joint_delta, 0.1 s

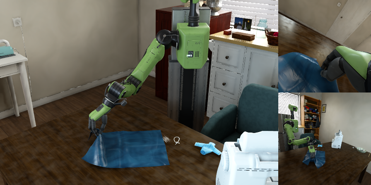R joints 35 33 77 -84 47, 606 -493 95, 8 -3 -100, 51 -85 7, 0, tips 16 42 123, 21 57 125, 4 55 124, -12 53 122. Torso joints 592. Camera 1775 -226 857, -90 -5 -42, -5 100 -2

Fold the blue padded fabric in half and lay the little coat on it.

R498487565446477500t500503499i499496499m500499500r500500500
